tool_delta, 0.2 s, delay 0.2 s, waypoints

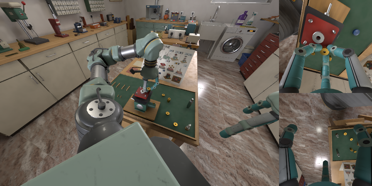R 309 250 100, 0 100 0, -52 0 85, 142, tips 0 -82 147, 71 41 147, -71 41 147. L 52 371 414, 0 100 0, -51 0 86, 18, tips 0 13 147, 16 -9 146, -17 -8 146. Base. Head 59 45. Camera 542, 0 71 71, 100 0 0

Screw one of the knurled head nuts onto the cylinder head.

R500500500500500500500 L500498500500500620486t500485493i489509494m514507493 B500500500
